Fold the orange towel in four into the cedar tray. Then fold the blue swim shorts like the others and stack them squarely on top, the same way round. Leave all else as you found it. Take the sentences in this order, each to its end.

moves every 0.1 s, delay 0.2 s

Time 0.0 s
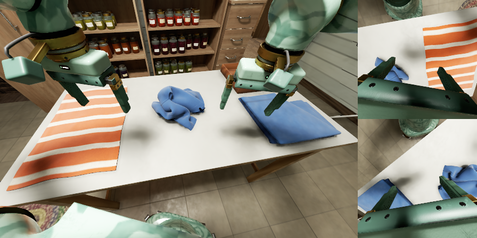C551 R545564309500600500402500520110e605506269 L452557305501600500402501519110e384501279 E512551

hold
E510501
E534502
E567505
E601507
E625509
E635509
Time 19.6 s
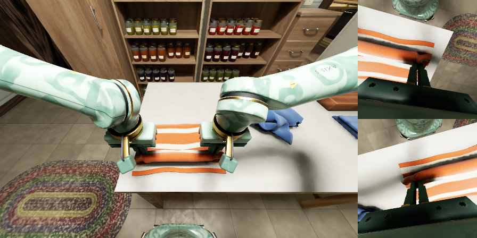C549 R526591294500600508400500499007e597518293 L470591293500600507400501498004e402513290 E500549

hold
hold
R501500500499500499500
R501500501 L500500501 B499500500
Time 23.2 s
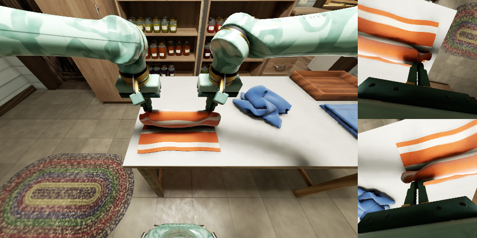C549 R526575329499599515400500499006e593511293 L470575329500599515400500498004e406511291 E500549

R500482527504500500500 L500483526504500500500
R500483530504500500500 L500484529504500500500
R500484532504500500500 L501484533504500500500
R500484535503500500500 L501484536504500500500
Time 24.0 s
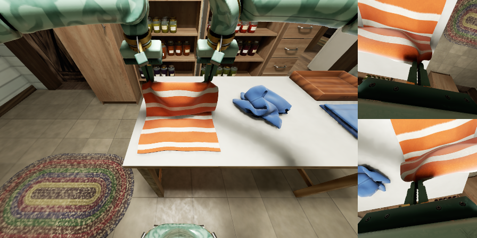C549 R526561353499597524400500499006e582507295 L470562352500597524400500498004e416510295 E500549

R500493523504500500500 L500492523504500500500
R500499513505500500500 L500499512505500500500
R500507503506500499500 L500507503505500500500
R501519494506500499500 L500519494506500500500
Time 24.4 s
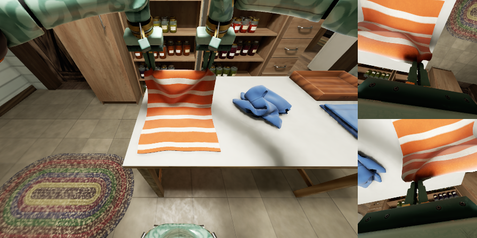C549 R526556367499596528400500499006e574508297 L470556366500596528400500498004e423511298 E500549

R500530488506500500500 L500529488506500500500
R500532484506500500500 L500532484506500500500
R500528482506500500500 L500528482505500500500
R500525480505500500500 L500525479505500500500
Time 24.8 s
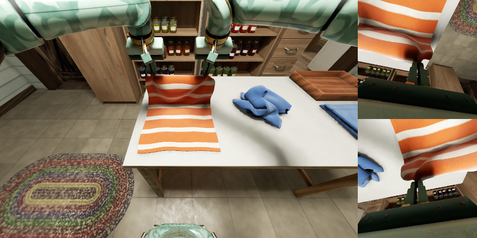C549 R526564367500593536400500499006e579510298 L470564366499593537400500498004e418514297 E500549

R501524478505500500500 L499524478504500500500
R501524477505500500500 L499524477504500500500
R501523477504500500500 L499523477505500500500
R500522476504500500500 L499523476505500500500
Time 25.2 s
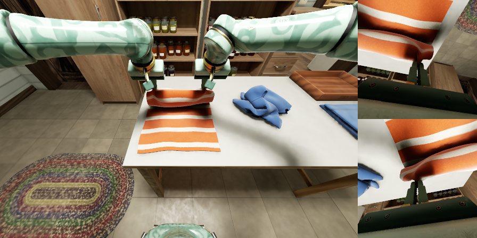C549 R526575359500590544400500499006e587514297 L470575358499590544400500498004e411517296 E500549

R500522476505500500500 L499522476504500500500
R500523476505500500500 L500523476504500500500
R501524476504500500500 L500523476505500500500
R501523476504500500500 L499523476505500500500
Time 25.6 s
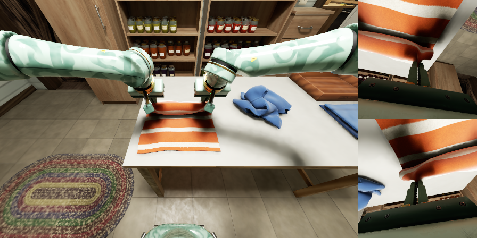C549 R526585349499587550400500498006e591516296 L470585348499587550400500499004e407520295 E500549

R501521475504500500500 L499521475504500500500
R500518474504500500500 L500518474504500500500
R500515473503500499500 L500515473503500501500
R500510474502500499500 L500511474502500501500e503501502
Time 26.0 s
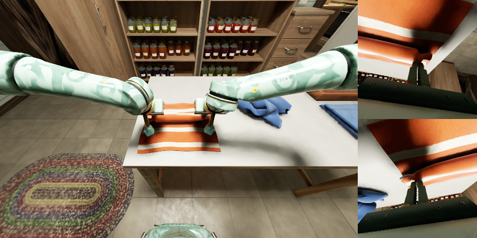C549 R526595339499583555400499498006e593520296 L471595338500583555400501499004e405524295 E500549

R501507476502500500500 L499508475e505499502
R501505480 L500504480501500500500
R501504486 L499503486
R500501493
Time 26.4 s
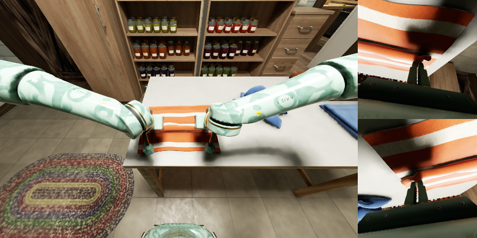C549 R526600329499581559400499498006e592522297 L471600328499581558400500499004e406526296 E500549

L500500497
hold
hold
R500499495 L499499495
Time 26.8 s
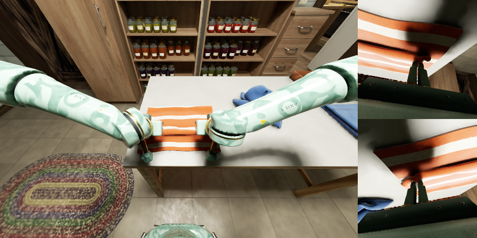C549 R526600325498581559400499498006e591522297 L471600324500581559400500499004e407526296 E500549

R500498490500500499500 L499499491
R500498488499500499500 L499498489
R501498488 L499498488499499501500
R501498488 L499499489
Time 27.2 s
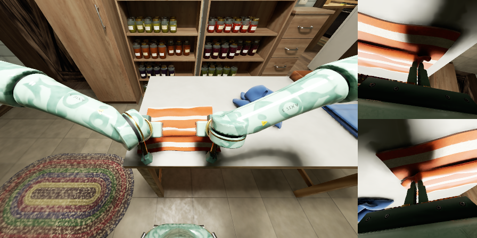C549 R526600323499581559400500498006e591521297 L471600322500581559400500499004e407525296 E500549

R501498489 L500499489
R500499493499500499500 L499499493
hold
L499500499499500500500
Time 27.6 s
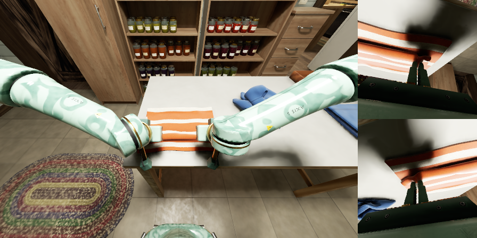C549 R526600319499582558400500498006e590520297 L471600318499581558400500498004e408524296 E500549

hold
hold
R500499499500501500524 L500499500500500500526
hold
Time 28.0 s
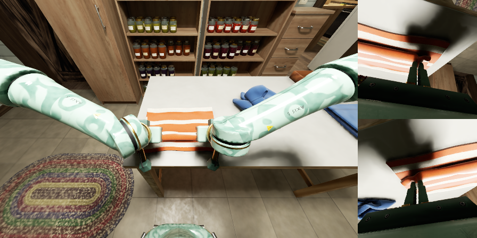C549 R526600318499582557400501498006e590520297 L471600317499582557400500498004e408524296 E500549

hold
hold
hold
hold
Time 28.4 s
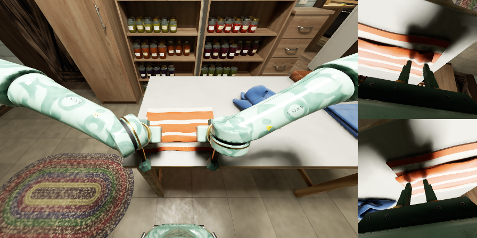C549 R526600317500582557400500499030e590520297 L471600317499582557400500498030e407524296 E500549

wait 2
R501499494498499500500 L500499493498500500500
R501498488494499500500 L499498487494500500500
R501495482491500500500 L499495481490501500500
R501492479488500501500 L499491478488501500500
R502489481488500501500 L498489480488500500500
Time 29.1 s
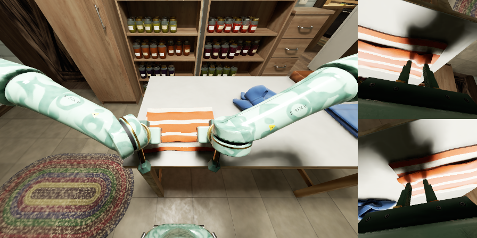C549 R527599315499584554400501498030e591520297 L471599314499584554400500498030e407523296 E500549

R502486485489500500500 L498486485489500500500
R502483489490500500500 L498483489490500501500
R502480491491500500500 L498479491491500500500
R502478493492500500500 L498478493492500500500
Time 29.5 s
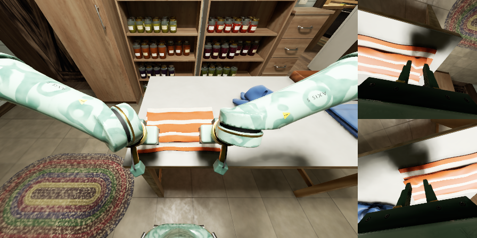C549 R527595308499592540400500498030e595517294 L470595307500592540400500499030e404518293 E500549

R501478495493500500500 L498478496494500500500
R501482497495500500500 L498483498495500500500
R501487499497500500500 L499487499
R501493500 L500493499498500500500
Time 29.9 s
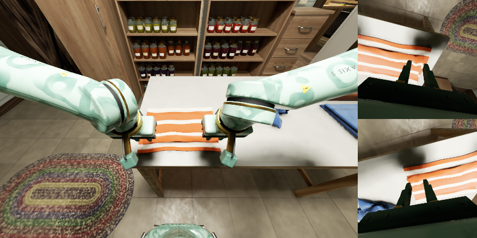C549 R528586305499596529400500498030e598513291 L469586304500596529400500499030e401512289 E500549

hold
hold
hold
hold
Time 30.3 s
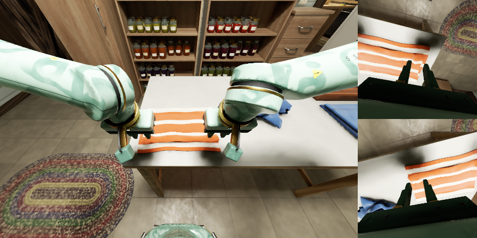C549 R529583305499596526400500498030e599511289 L469583304500597526400501499030e400510287 E500549

hold
R501500500
hold
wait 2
R498501505499500500505 L501501506499500501505
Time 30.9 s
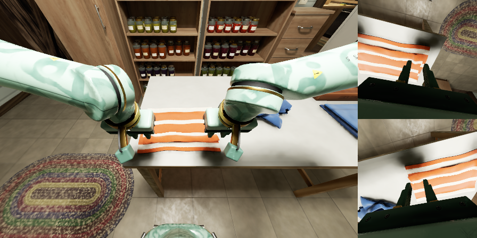C549 R529583305499596526400500498030e600512289 L469583304500597526400500499030e400510287 E500549

R497503512498500500516 L504503513498500501516
R495506520496500500500 L506506521497500500500
R494509524495500500511 L507509525496499500512
R493512525495500500500 L507511526496499500500
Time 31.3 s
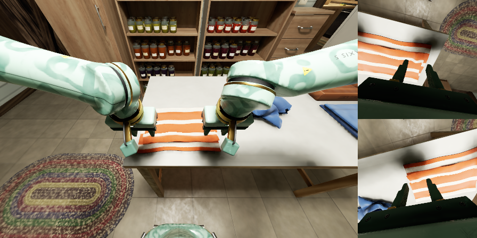C549 R528584307499597525400500498046e599512290 L470584306499597525400500499046e402511289 E500549

R494514524496500500512 L507513524496500500511
R494515522496500500500 L507515522496500500500
R494515520496500500500 L506516520496500500500
R495518518497500500500 L505518518496500499500
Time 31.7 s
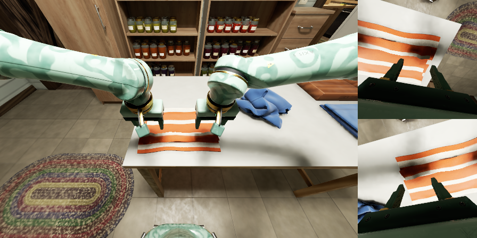C549 R525589319500599517400500498069e595516294 L473589318499598518400499498069e405516293 E500549

R496519517498500500500 L504519516497500499500
R496520514498500500500 L503520514
R496519511498500500500 L502519511499500500500
R497515507 L502515507
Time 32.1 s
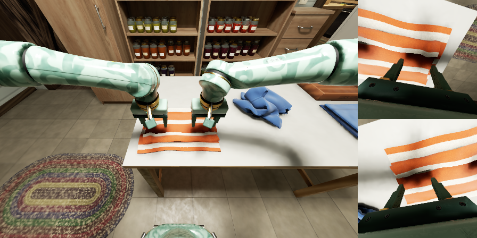C549 R523596326500599513400500498069e590521298 L474596325499599512400499498069e409523297 E500549

R499510504 L501510505
R500505501 L500505502500500500500
hold
R500500500500500500500
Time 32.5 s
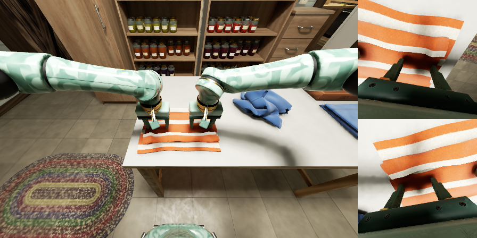C549 R522603329500599510400500498069e587526300 L475603329499599511400499498069e412528298 E500549

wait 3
L500500499
hold
hold
R500500500 L500500500
hold
